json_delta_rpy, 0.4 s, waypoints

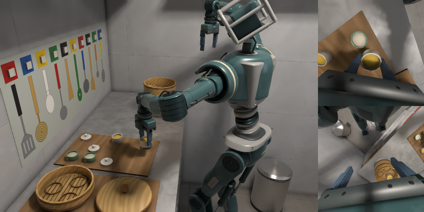R 277 -79 451, 0 0 -100, 0 100 0, 110. L 270 414 85, -1 0 -100, -98 21 1, 53. Base. Camera -447 1100 711, 62 -67 -41, -73 -68 1

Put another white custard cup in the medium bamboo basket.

{"right": {"position": {"x": 0.4, "y": 0.0, "z": -0.2}}, "left": {"position": {"x": 62.9, "y": -99.8, "z": 79.4}, "rotation": {"roll": -0.3, "pitch": 0.3, "yaw": -25.6}, "grip": 0.43}}
